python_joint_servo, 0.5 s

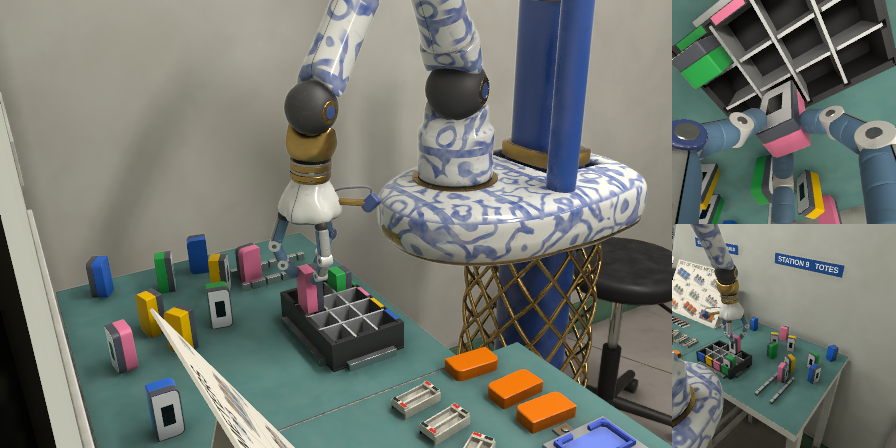R joints -30 25 -10 121 0 32 -9, 432 130 111, 5 -5 -100, 87 50 2, 29, tips 0 -24 146, 19 11 145, -20 11 146. Torso joints 560. Base. Camera 791 946 553, -41 -83 -38, -89 46 -4
arm.servo_j([-0.529, 0.442, -0.172, 2.115, 0.004, 0.559, -0.152])
arm.gripper.move(0.029)
arm.move_thumb(0.000, -0.024, 0.146)
arm.move_index(0.019, 0.011, 0.145)
arm.move_middle(-0.020, 0.011, 0.146)
torso.move(0.560)
base.move(0.000, 0.000, 0.000)

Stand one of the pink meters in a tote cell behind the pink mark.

arm.servo_j([-0.524, 0.536, -0.159, 2.126, 0.013, 0.448, -0.147])
arm.gripper.move(0.014)
arm.move_thumb(0.000, -0.015, 0.142)
arm.move_index(0.011, 0.006, 0.141)
arm.move_middle(-0.010, 0.003, 0.141)
